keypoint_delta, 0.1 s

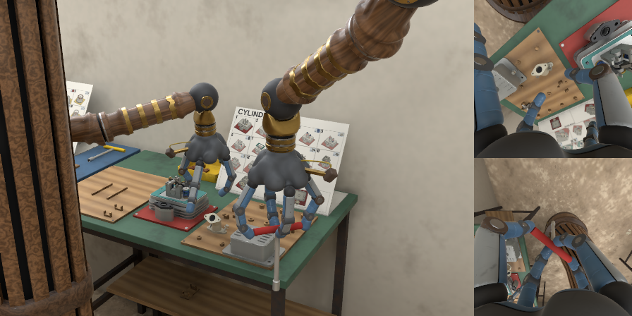R 86 569 1050, 0 100 0, -96 0 -28, 103, tips 0 -61 178, 14 0 178, 0 61 178, -13 0 178. L -81 676 1482, 3 100 8, -95 1 31, 62, tips 0 45 179, 146 0 157, 0 -37 179, -144 0 159. Base. Camera 807, 0 36 93, 100 0 0

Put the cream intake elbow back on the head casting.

R500500500486499496514499504t499530491i466500474m503459486r533500475 L508508489515499503488500498t500493500i499500500m500505499r498500499 B500500500
